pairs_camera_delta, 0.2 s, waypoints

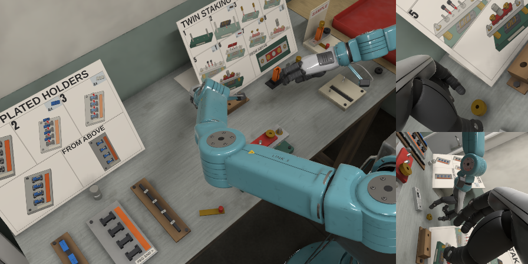R 268 -149 1139, -45 28 85, -88 3 -48, 33, tips 15 23 124, 24 71 125, 6 71 125. L 11 -63 1240, 2 59 81, 43 73 -54, 30, tips 15 -15 124, 15 -78 125, 6 -43 75. Base. Camera 1006, -2 -59 -81

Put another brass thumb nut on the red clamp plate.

R: position x=+0 y=+0 z=+0 thumb thumb_x=+0 thumb_y=+0 thumb_z=+0 index index_x=+1 index_y=+0 index_z=+0 middle middle_x=-1 middle_y=+1 middle_z=+0 | L: position x=+2 y=+5 z=+14 rotation rx=-0.5 ry=-0.4 rz=-0.3 grip=-8 thumb thumb_x=+0 thumb_y=-6 thumb_z=+0 index index_x=+0 index_y=+4 index_z=+0 middle middle_x=+0 middle_y=+0 middle_z=+0 | base forward=+0 left=+0 turn_left=+0.0
